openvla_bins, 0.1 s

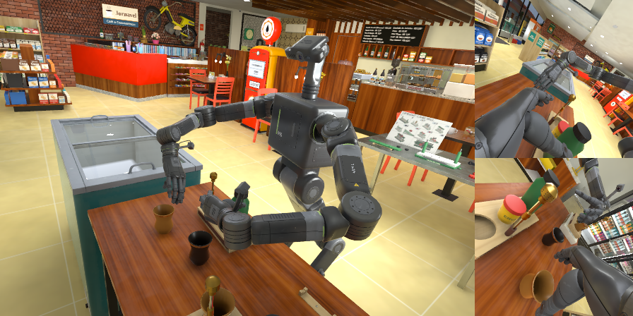R -247 133 1041, -30 93 23, 64 37 -68, 96, tips 15 -13 123, 21 105 124, 4 106 126, -13 107 122, -28 101 104. L -38 133 878, 28 -1 96, 93 26 -27, 96, tips 15 12 123, 21 -105 124, 4 -106 125, -13 -107 122, -27 -101 104. Base. Camera 703, 10 -92 -38

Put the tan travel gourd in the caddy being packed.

125 135 129 123 117 127 255 128 128 128 128 128 128 128 128 128 128 128 128 128 128 128 128 128 128 128 128 128 255 128 128 128 128 128 128 128 128 128 128 128 128 128 128 128 128 128 128
